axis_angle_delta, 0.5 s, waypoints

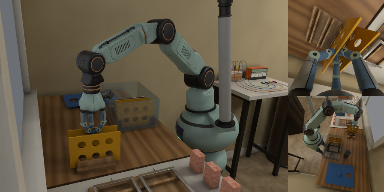R 475 377 128, 0 0 -100, -25 97 0, 0, tips 0 -10 145, 6 4 144, -4 4 145. Base. Camera 384 1204 553, -10 -94 -33, -99 10 4

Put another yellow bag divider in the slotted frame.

position: -0.3 -1.3 7.2; gripper: 3.8; thumb: 0.0 2.9 -2.1; index: -3.2 -2.0 -3.1; middle: 3.2 -2.1 -3.4
base: 0.0 -0.1 0.0
